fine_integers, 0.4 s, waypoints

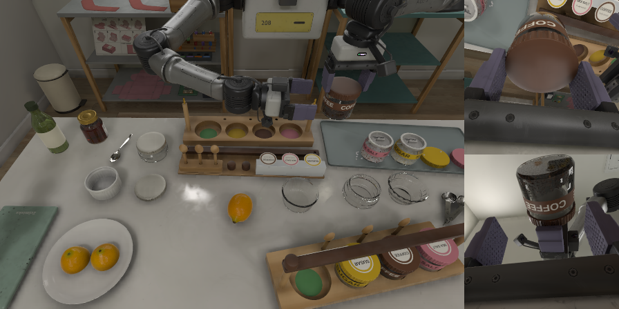R 579 1 246, 9 100 0, -100 9 0, 94. L 576 78 288, 0 0 -100, 5 -100 0, 77. Base. Camera 1133 -179 646, -68 -1 -74, -1 100 -1
57933,80,24590,-11375,12543,11408,9400,57617,7847,28835,-31401,-777,35,7729,0,0,0

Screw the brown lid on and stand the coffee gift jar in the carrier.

58172,5617,24606,-11377,12545,11390,9400,58103,6370,30962,-30303,-8213,35,6736,-10,7,-3
